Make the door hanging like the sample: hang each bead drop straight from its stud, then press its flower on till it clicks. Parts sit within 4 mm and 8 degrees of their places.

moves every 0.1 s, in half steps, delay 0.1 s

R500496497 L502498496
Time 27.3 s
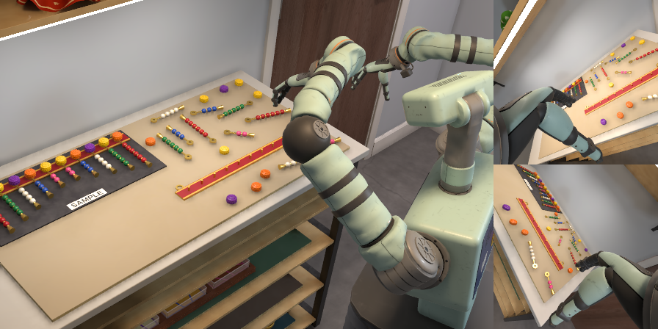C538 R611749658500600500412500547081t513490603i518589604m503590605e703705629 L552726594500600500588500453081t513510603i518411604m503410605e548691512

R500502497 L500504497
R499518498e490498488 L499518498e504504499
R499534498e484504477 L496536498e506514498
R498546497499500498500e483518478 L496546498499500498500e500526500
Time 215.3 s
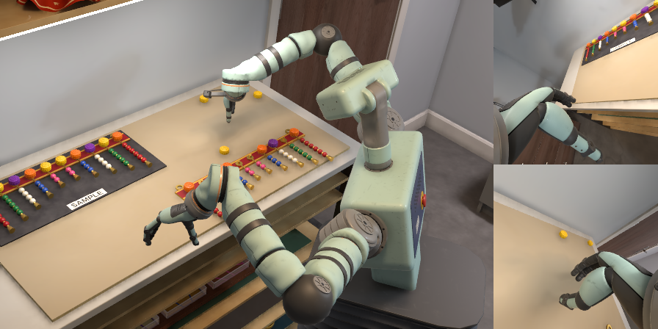C538 R510792680501600500501500600036t512515605i517564605m503563605e576725686 L485766514500600500600500501081t513510603i518411604m503410605e554739455

hold
hold
hold
hold
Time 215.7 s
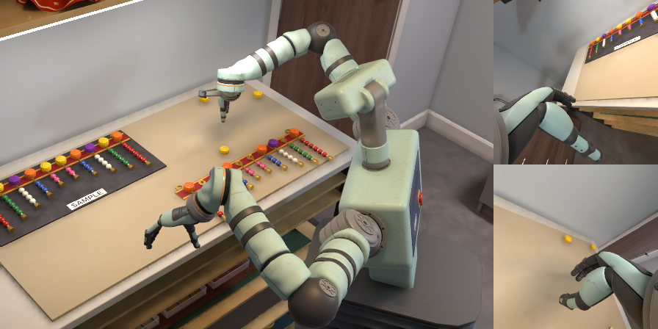C538 R510791679500600500501500600036t512515605i517564605m503563605e575725686 L487765512499600500600501501081t513510603i518411604m503410605e554739455

hold
hold
hold
hold
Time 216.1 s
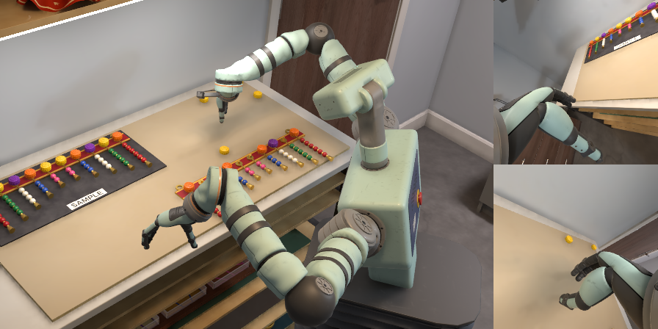C538 R509791679500600500501500600036t512515605i517564605m503563605e575725686 L485765513500600500600500501081t513510603i518411604m503410605e554739455

hold
R510494515500506500500t500499500i500501500m500501500
R518490535500514500500t500494500i500505500m500506500
R527486553500520500500
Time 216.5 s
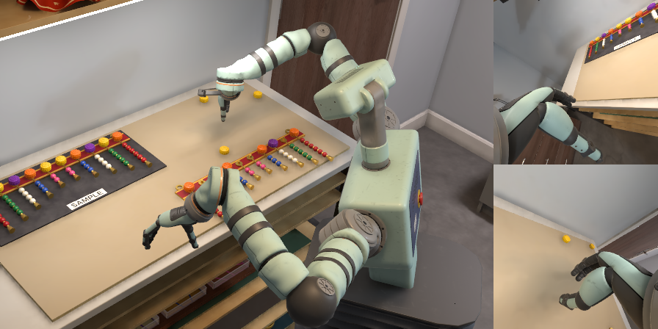C538 R511790683500600500506500600039t512514605i517565605m503565605e577725687 L485765513500600500600500501081t513510603i518411604m503410605e554739455

R538484567500528500500
R546484583500534500500
R551486595500538500500
R552494600500542500500
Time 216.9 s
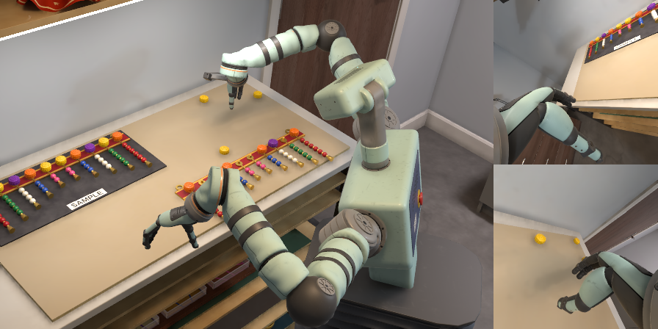C538 R520788700500600499530501595047t512509605i517569605m503569605e585725692 L486765513500600500600500501081t513510603i518411604m503410605e554739455

R553502601502542499500
R552512600502540499500
R551518595503540500500
R546520586503536500500
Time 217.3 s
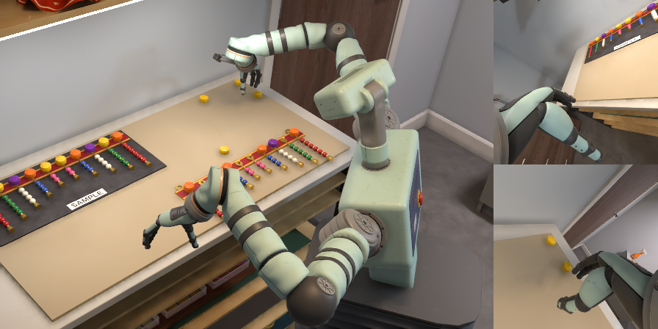C538 R532790722500600499559501581047t512509605i517569605m503569605e591729697 L486765513500600500600500501081t513510603i518411604m503410605e554739455

R540522573502530499500
R531524555502522499500
R520520535503514500500
R510510515
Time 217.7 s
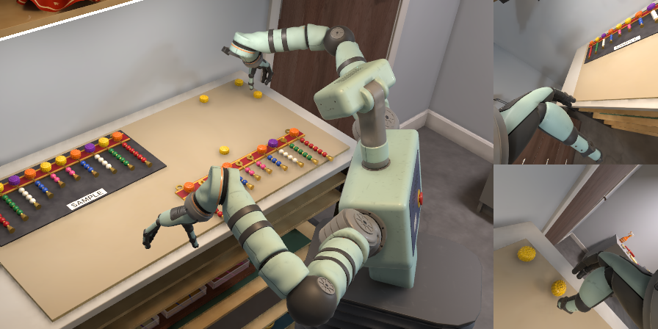C538 R538796735500600500572500569047t512509605i517569605m503569605e591734699 L486765513500600500600500501081t513510603i518411604m503410605e554739455

R504500502500502500500
hold
hold
R502498499
hold
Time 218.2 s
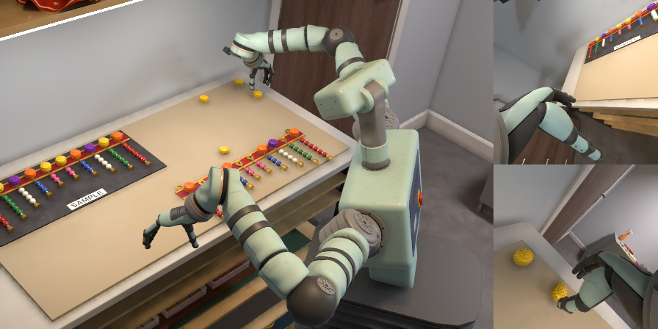C538 R539796736500600500573500568047t512509605i517569605m503569605e591734699 L486765513500600500600500501081t513510603i518411604m503410605e554739455

R500508497t501506500i500495500m500495500
R498528494
R499538493t501506500i500495500m500495500
R501532494t500505500i500495500m500495500
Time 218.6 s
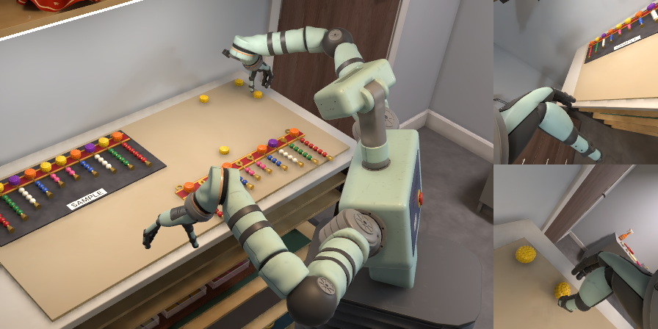C538 R538801735501600500573500569039t513514605i517565605m503565605e590736699 L486765513500600500600500501081t513510603i518411604m503410605e554739455

R502518499t500504500i500495500m500495500
Rt500504500i500496500m500495500
Rt500504500i500496500m500495500
Rt500505500i500496500m500495500
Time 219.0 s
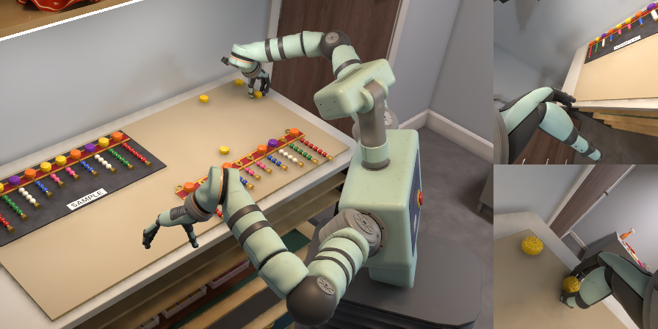C538 R538805735500600500573500568028t513518605i517559605m503559605e589737700 L486765513500600500600500501081t513510603i518411604m503410605e554739455

R502498499t500505500i500496500m500495500
Rt500501500i500499500m500499500
Rt500505499i500498499m501498499
Rt500509498i500495499m501497499
Rt501512497i500493498m500496498
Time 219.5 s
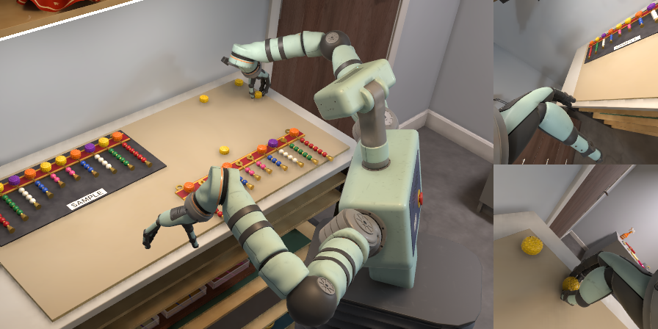C538 R538805735500600500573500569023t513521605i517557605m504557606e589737700 L486765513500600500600500501081t513510603i518411604m503410605e554739455

hold
Rt501512497i500493498m500495498
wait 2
R502494499
hold
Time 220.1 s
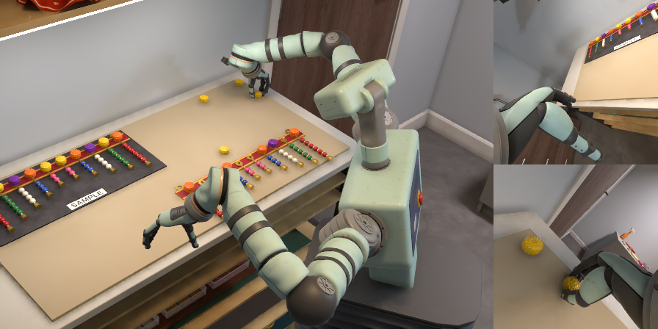C538 R538805735500600500573500569022t513522605i518556605m503556605e589737700 L486765513500600500600500501081t513510603i518411604m503410605e554739455

hold
hold
R503472495
R507446487501502502500
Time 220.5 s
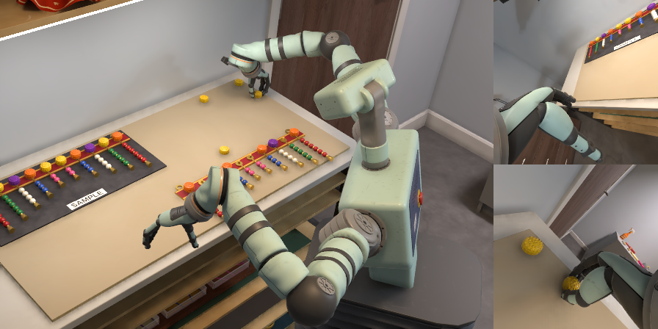C538 R538803734500600500573500569022t513522605i518556605m503556605e590736700 L486765513500600500600500501081t513510603i518411604m503410605e554739455

R516444456501510502500
R526454423500518500500
R532470403499524498500
R535484393499526498500
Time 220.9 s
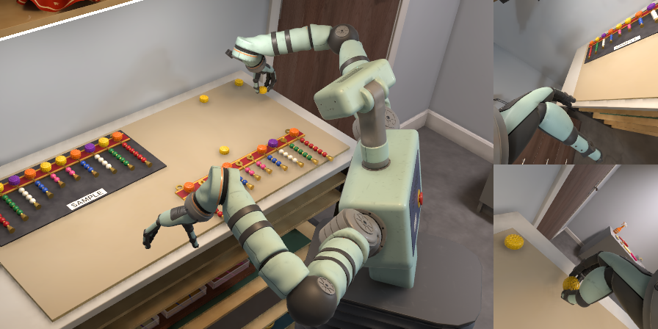C538 R542793720499600501580500559022t513522605i518556605m503556605e595730699 L486765513500600500600500501081t513510603i518411604m503410605e554739455

R537492389499528498500
R537496386499528498500
R538498385497528500500
R538502388497528500500
